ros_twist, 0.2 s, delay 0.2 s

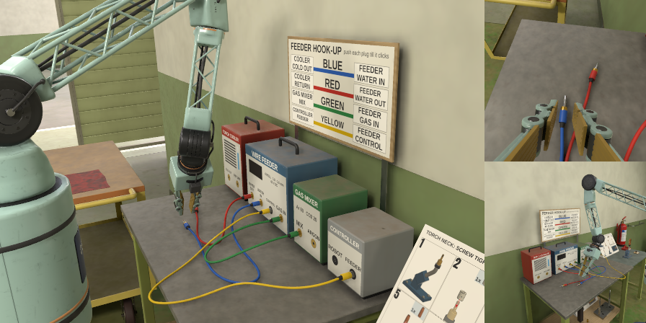R 509 385 89, 3 58 -82, 100 -5 0, 28. Camera 117 -1075 726, 37 88 -31, 92 -40 -5

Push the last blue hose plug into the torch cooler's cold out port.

twist: {linear: {x: -0.003, y: 0.001, z: -0.108}, angular: {x: 0.00, y: 0.00, z: 0.00}}
gripper: {position: 0.028}
